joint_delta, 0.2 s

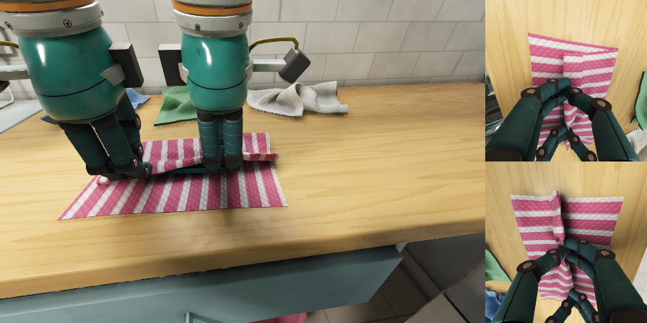R joints 82 37 -72 110 69 -89 -88, 422 -34 910, 22 -1 -98, -97 5 -22, 0, tips 0 -6 145, 12 7 147, -12 7 146. L joints 100 47 -95 115 -102 68 89, 420 73 912, 21 -2 -98, 98 -4 21, 0, tips 0 0 144, 12 -1 146, -12 -1 146. Torso joints 485. Base. Head -11 35. Camera 195 -17 1059, 80 -16 -57, -19 -98 0

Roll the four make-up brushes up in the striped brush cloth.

R499499499499500500499500t500507496i500493497m500495498 Lt500477485i500518490m500519489 B500500500
